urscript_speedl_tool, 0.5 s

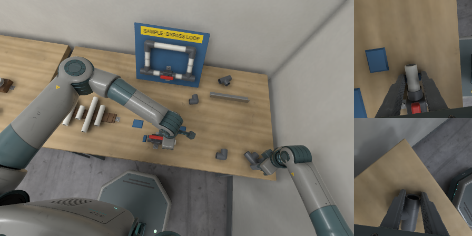R 431 802 87, -1 100 0, -80 -1 -60, 32. L 12 797 194, 1 100 0, -13 0 -99, 36. Base. Camera 819, 6 93 37, 100 -6 0

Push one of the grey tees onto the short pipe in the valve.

speedl(in_tool([-0.030, 0.022, -0.087, 0.00, 0.01, -0.11]), a=5) # right
rq_move(211) # right
speedl(in_tool([-0.014, -0.003, -0.095, 0.00, 0.00, -0.08]), a=5) # left
rq_move(184) # left
set_base([0.000, 0.000, 0.000])
